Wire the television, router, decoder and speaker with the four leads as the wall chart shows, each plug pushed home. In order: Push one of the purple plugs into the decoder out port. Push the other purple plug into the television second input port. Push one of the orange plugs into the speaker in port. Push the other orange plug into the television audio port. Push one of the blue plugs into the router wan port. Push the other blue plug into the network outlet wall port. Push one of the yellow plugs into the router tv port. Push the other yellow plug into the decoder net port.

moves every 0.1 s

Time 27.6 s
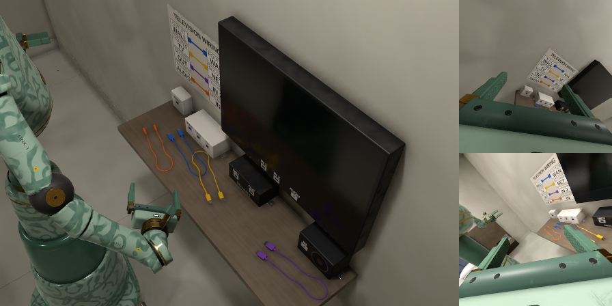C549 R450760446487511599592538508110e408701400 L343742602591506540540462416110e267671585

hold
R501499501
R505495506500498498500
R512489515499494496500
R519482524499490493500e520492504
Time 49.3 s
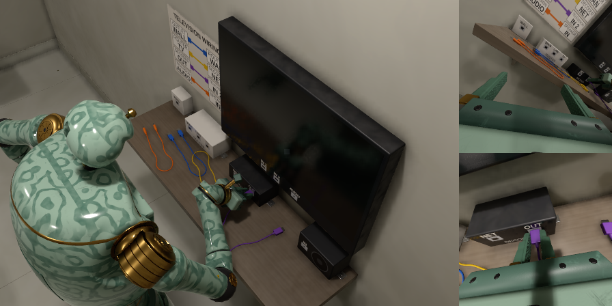C549 R519830493563562547560500420030e496803396 L392842538585506552550462422110e322770511

hold
hold
hold
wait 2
R497493494500500500503
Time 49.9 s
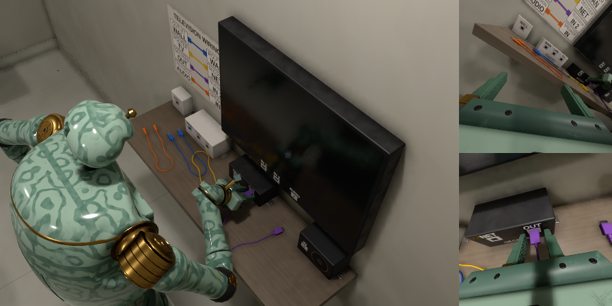C549 R519830493563562547560500420035e496803396 L392842537585506552550462422110e322770511

R496486487500500500505
R503484477500502500500
R514486468500504501503
R525493463500505501500
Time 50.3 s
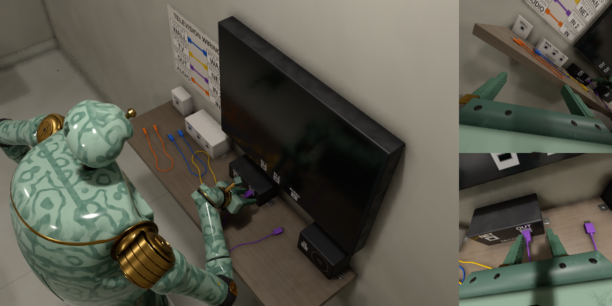C549 R520825484564562546558500419043e496804389 L392842537585506552550462422110e322770511

R533498462499506501500
R537503464499507501500
R538505466499507501504
R534509469499506501500
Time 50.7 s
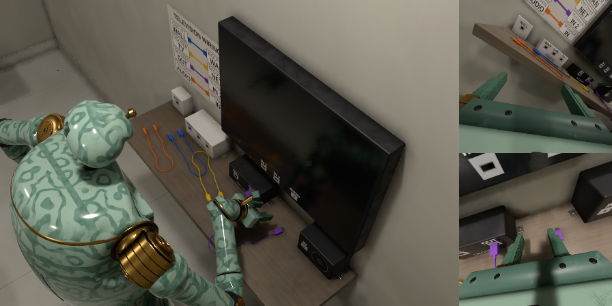C549 R535825469567563539551500414047e502801376 L392842537585506552550462422110e322770511

R528511474499504501500
R518512483500503500500
R510512490500502500500
R504508496
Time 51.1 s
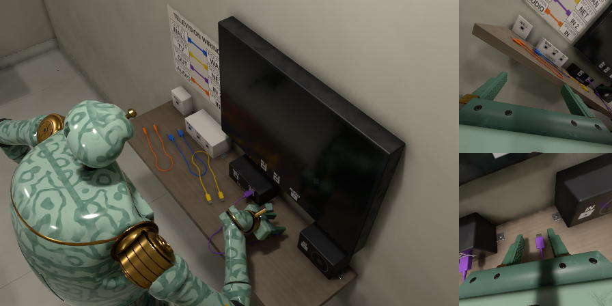C549 R543830461568564536547500412047e504799370 L392842537585506552550462422110e322770511

hold
hold
hold
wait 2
R499506500500501500494
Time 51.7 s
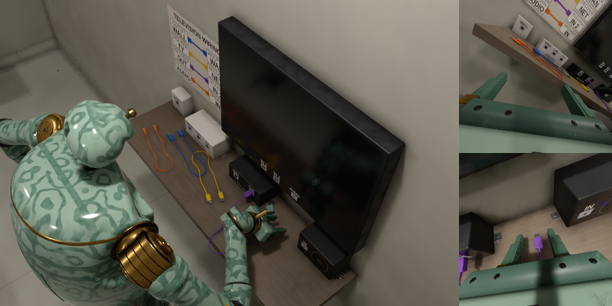C549 R543831461568564536546500411047e504799369 L392842537585506552550462422110e322770511

R499513500500501500488
R499519499
R499519499500501500497
R499516499
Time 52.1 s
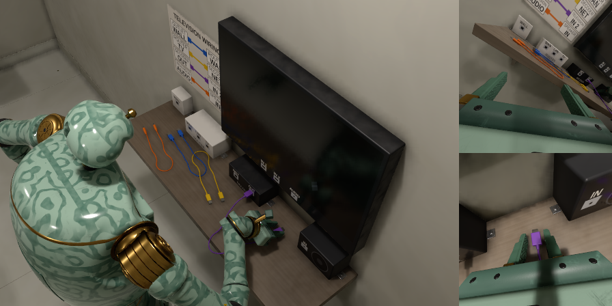C549 R543839461568564534545500411032e502800370 L392842537585506552550462422110e322770511

R499511500500500500500
R499506500
hold
hold
R499501500500500501467
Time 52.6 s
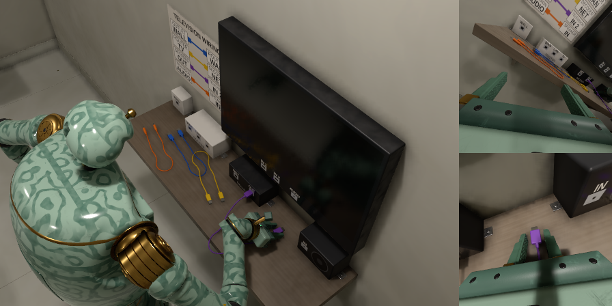C549 R543840461569564535545500411033e502800370 L392842537585506552550462422110e322770511

hold
hold
R500501500500500500500
hold
hold
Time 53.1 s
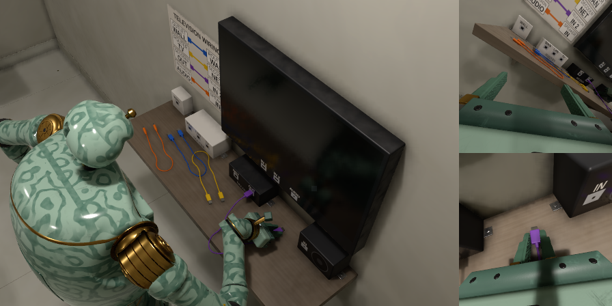C549 R543840461569564535545500411019e502801370 L392842537585506552550462422110e322770511

R499492501
R498480502500499501500
R495467506500497500500
R491459509500495500500
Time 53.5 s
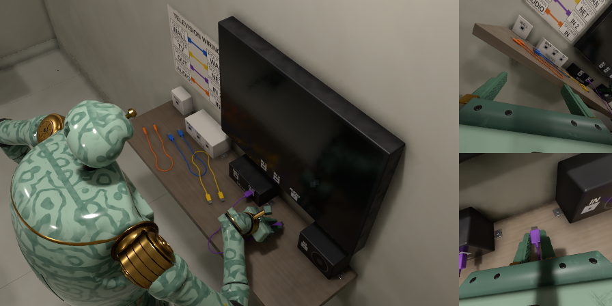C549 R541831463567564536548500412019e503800370 L392842537585506552550462422110e322770511

R488454514500494500500
R486453517500494500500
R484453520500494499500
R484455521500495500500
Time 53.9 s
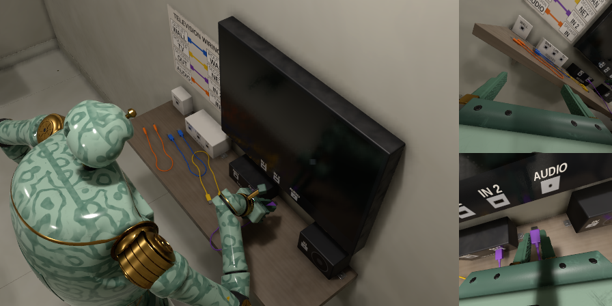C549 R535812470564564542555500417019e505799377 L392842537585506552550462422110e322770511

R486459521500495500500
R491465520500496500500
R498477517500497500500
R503487513500498500500
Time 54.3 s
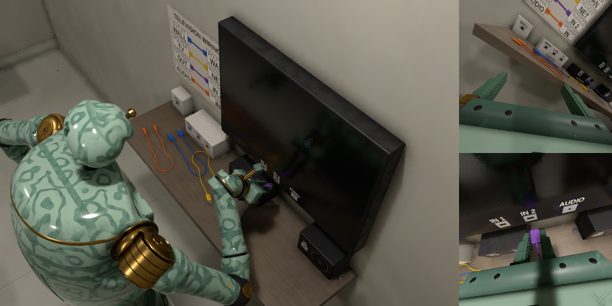C549 R532800478561565545559500420019e506798388 L392842537585506552550462422110e322770511

R503495507
hold
hold
hold
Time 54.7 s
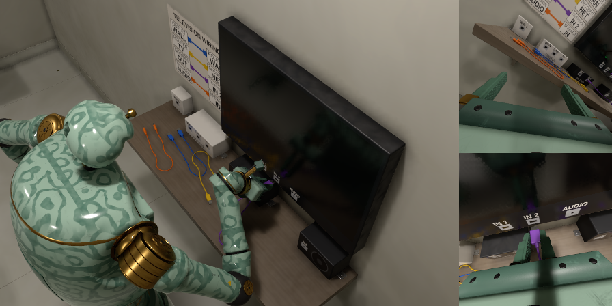C549 R533799479561564546560500420018e506797390 L392842537585506552550462422110e322770511

hold
hold
hold
R504500503
